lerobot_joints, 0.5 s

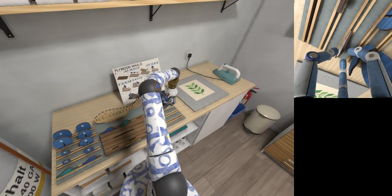R joints 13 60 -53 70 45 72 -64, 500 -367 78, -2 0 -100, 100 0 -2, 26, tips 0 -21 147, 18 11 147, -18 11 147. Torso joints 520. Base. Camera 12 110 731, 64 -36 -68, -50 -87 0
{"j1.pos": 12.7, "j2.pos": 59.9, "j3.pos": -52.5, "j4.pos": 70.1, "j5.pos": 45.3, "j6.pos": 71.8, "j7.pos": -64.3, "grip.pos": 18, "thumb_x.pos": 0.0, "thumb_y.pos": -20.9, "thumb_z.pos": 147.0, "index_x.pos": 18.2, "index_y.pos": 10.9, "index_z.pos": 146.6, "middle_x.pos": -18.1, "middle_y.pos": 10.6, "middle_z.pos": 146.8, "t1.pos": 520.5, "forward.pos": 0.0, "left.pos": 0.0, "turn_left.pos": 0.0}

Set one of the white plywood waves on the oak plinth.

{"j1.pos": 12.1, "j2.pos": 62.4, "j3.pos": -53.0, "j4.pos": 71.2, "j5.pos": 47.7, "j6.pos": 69.6, "j7.pos": -64.6, "grip.pos": 9, "thumb_x.pos": 0.0, "thumb_y.pos": -12.7, "thumb_z.pos": 147.0, "index_x.pos": 12.8, "index_y.pos": 7.0, "index_z.pos": 146.7, "middle_x.pos": -12.0, "middle_y.pos": 6.9, "middle_z.pos": 146.9, "t1.pos": 520.0, "forward.pos": 0.0, "left.pos": -0.1, "turn_left.pos": 0.0}
